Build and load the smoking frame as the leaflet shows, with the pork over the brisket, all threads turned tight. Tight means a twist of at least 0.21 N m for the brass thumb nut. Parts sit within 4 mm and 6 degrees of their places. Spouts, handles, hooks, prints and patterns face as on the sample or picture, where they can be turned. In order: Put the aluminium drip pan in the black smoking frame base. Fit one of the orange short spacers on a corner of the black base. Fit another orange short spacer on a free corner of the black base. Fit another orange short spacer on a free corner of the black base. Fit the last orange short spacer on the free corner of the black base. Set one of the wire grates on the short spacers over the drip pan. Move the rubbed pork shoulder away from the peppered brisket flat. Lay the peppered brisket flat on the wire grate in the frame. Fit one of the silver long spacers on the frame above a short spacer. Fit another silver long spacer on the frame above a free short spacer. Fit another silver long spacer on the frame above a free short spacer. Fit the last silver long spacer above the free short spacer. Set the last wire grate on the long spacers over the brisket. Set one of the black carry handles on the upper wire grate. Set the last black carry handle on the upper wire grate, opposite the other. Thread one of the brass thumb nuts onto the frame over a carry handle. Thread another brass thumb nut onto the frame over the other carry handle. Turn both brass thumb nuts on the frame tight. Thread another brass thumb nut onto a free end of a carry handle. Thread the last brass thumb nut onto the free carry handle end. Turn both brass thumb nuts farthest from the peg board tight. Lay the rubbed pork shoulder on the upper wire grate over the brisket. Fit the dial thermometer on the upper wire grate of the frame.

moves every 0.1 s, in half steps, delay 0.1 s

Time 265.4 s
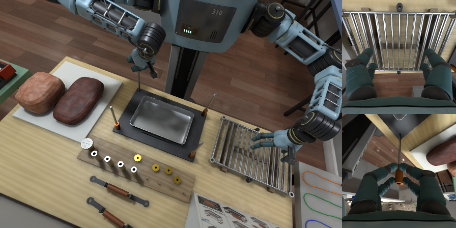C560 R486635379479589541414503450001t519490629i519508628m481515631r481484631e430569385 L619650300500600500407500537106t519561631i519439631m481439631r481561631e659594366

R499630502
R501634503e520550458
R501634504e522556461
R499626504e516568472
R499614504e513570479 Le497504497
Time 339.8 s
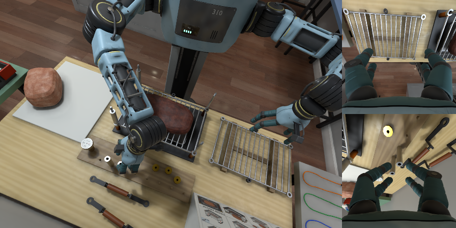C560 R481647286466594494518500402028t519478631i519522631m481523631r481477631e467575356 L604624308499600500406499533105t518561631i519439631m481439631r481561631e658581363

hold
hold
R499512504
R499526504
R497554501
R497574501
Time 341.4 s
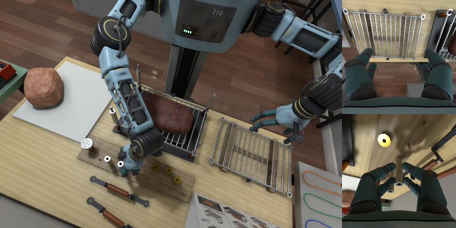C560 R481663285466594494518500402006t519488630i519510629m481516630r481485630e469585354 L604623308499600500406499533105t518561631i519439631m481439631r481561631e658581363

hold
R499484502i500499500
R505466504498498499500e501478498
R527442509498492499500
R553424518500484500500
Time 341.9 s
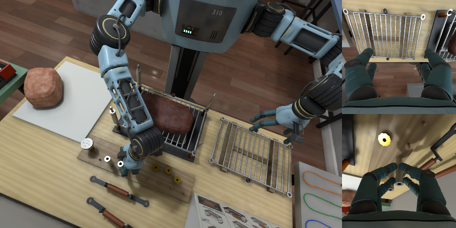C560 R482660285467594493519500402001t519489629i519507628m481516631r481485631e469582355 L604624308499600500406499533105t518561631i519439631m481439631r481561631e658581363

R582414527500476500500
R601412534500470500500
R611412535500468500500e527446501
R614414536500466500500e536448499
R616416537502466501500e544452500
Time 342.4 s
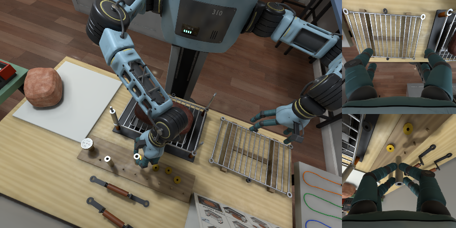C560 R500644290468594487536499407001t519489629i519507628m481516631r481485631e471571355 L604623308499600500406499533105t518561631i519439631m481439631r481561631e658581363

R616416537502466501500e548456501
R616416537500466500500
R616416537500466500500
R616416537500466500500
R616416537500466500500
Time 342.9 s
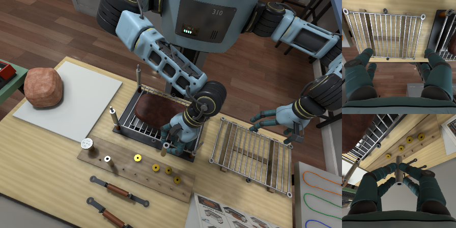C560 R523628297472594480556500417001t519489629i519507628m481516631r481485631e480563356 L604623308499600500406499533105t518561631i519439631m481439631r481561631e658581363

R614416536500466500500
R613416534500466500500e572470511
R605424533500468500500e571472513
R594436529500472500500
R568462523501478498500
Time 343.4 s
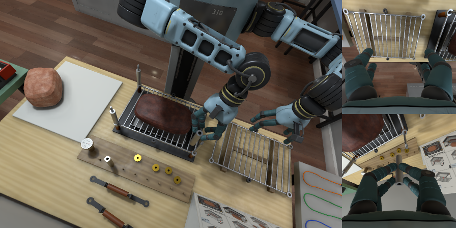C560 R544613302476594475573500431001t519489629i519507628m481516631r481485631e493557358 L604623308499600500406499533105t518561631i519439631m481439631r481561631e658581363

R543488516
hold
hold
R501502504
hold
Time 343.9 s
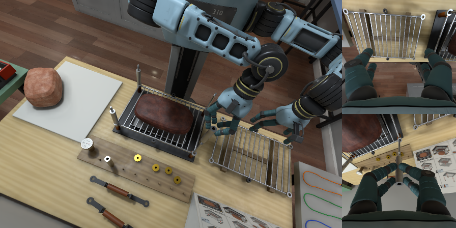C560 R550612304479594474577500436001t519489629i519507628m481516631r481485631e496557358 L604623308499600500406499533105t518561631i519439631m481439631r481561631e658581363

hold
hold
R497506501497498501500
R498514499495498503500
R498520499
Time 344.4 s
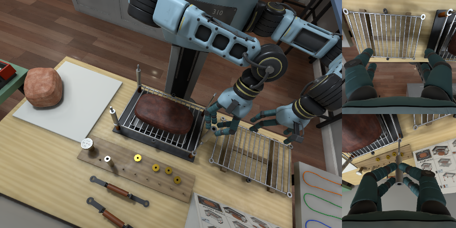C560 R550613304478594473577500436001t519489629i519507628m481516631r481485631e496558358 L604623308499600500406499533105t518561631i519439631m481439631r481561631e658581363

R498522499495500503500
R497522501
R497518501
R499512504
R499506504
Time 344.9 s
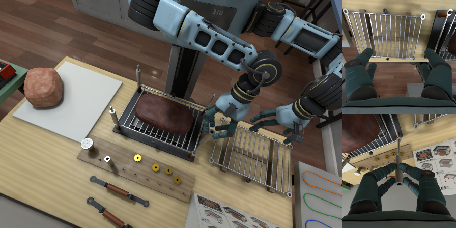C560 R550617303477593471577499436001t519489629i519507628m481516631r481485631e496559357 L604623308499600500406499533105t518561631i519439631m481439631r481561631e658581363

hold
hold
hold
R497510503
R497526503
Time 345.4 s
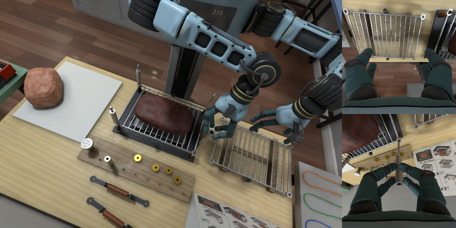C560 R550618303477593471577499436001t519489629i519507628m481516631r481485631e496560357 L604623308499600500406499533105t518561631i519439631m481439631r481561631e658581363

R497556503e504522493
R497582503e506534489
R499604504e508544488
R499614504e511550487
R499608504
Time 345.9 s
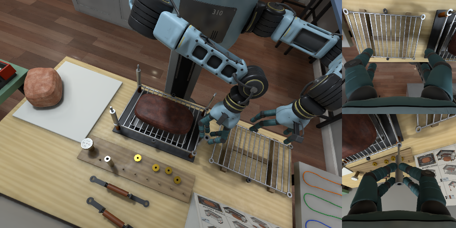C560 R550633303477593471577499436001t519489629i519507628m481516631r481485631e497566355 L604623308499600500406499533105t518561631i519439631m481439631r481561631e658581363

R499596504
R499570504
R499546504r500507498
Rt500497501i500504501m500496499r500504499
Rt500492501i500510502m500502500r500497500
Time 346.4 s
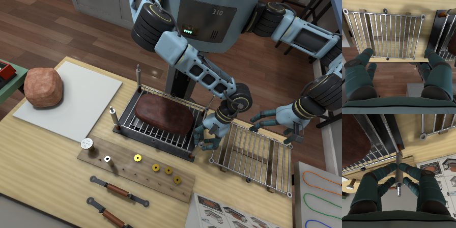C560 R550647303477593471577499436002t519489630i519508628m481516631r481485631e498572354 L604623308499600500406499533105t518561631i519439631m481439631r481561631e658581363

Rt500489501i500514502m500506500r500493500
Rt500491501i500512502m500506500r500493500
hold
hold
hold
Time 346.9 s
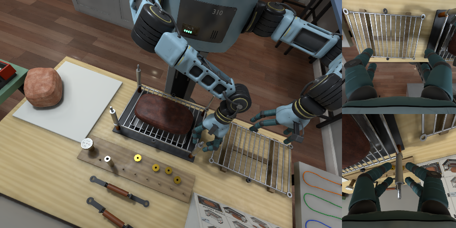C560 R550647303477593471577499436028t519477631i519522631m481522631r481477631e498573354 L604623308499600500406499533105t518561631i519439631m481439631r481561631e658581363

hold
R503486509
R508470515
R511438518
R505412516
R480408510e474452508
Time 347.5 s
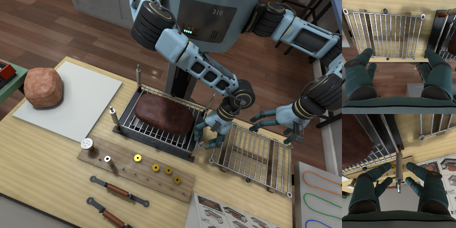C560 R552640305477593471577499436028t519477631i519522631m481523631r481477631e498569355 L604623308499600500406499533105t518561631i519439631m481439631r481561631e658581363

R449424502e451454507
R410452491e424462506
R382476486e403474506
R365494482503500499500e392484508
R356504482e388492513
